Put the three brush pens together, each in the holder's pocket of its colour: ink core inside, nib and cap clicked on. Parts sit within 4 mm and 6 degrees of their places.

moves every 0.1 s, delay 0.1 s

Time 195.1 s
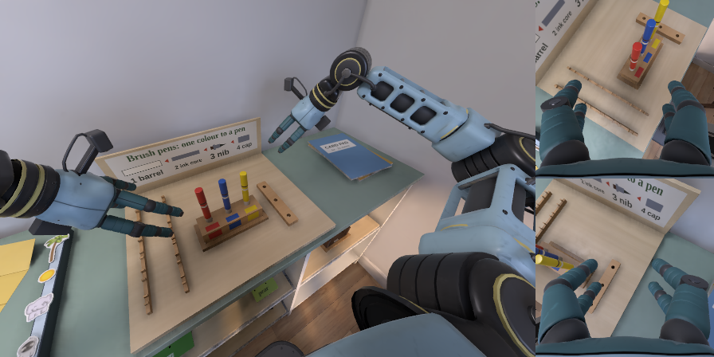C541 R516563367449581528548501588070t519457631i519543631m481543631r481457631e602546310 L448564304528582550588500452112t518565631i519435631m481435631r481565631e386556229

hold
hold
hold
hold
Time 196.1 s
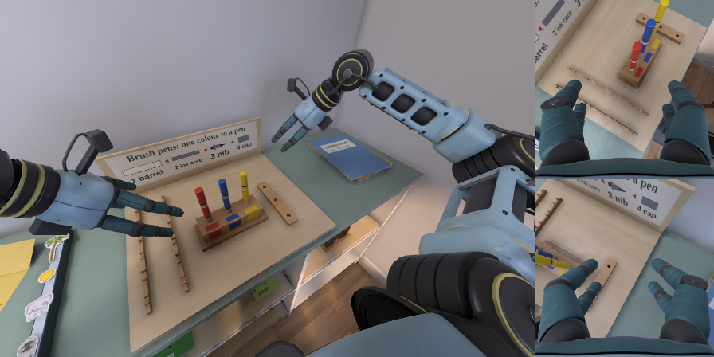C541 R518564369449581528549500587070t519457631i519543631m481543631r481457631e602547309 L448564304528582550588500452112t518565631i519435631m481435631r481565631e386556229

hold
hold
hold
hold
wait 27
done
